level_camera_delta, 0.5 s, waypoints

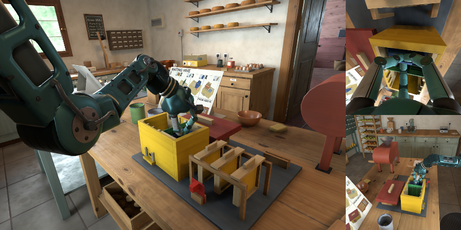R 18 278 576, 14 96 23, -98 17 -12, 2, tips 0 -7 152, 6 4 151, -12 7 153. Base. Camera 429, -2 36 93, 100 6 0

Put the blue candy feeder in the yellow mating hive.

R499508499500500500501t500499500i501500500m499500500 B500500500
